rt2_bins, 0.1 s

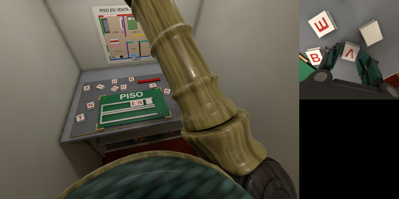R 581 -509 45, 0 1 -100, -94 -33 -1, 57. Head -25 48. Camera 122 -34 649, 61 -28 -74, -42 -91 0

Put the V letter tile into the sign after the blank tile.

0 127 128 127 128 128 128 126 128 128
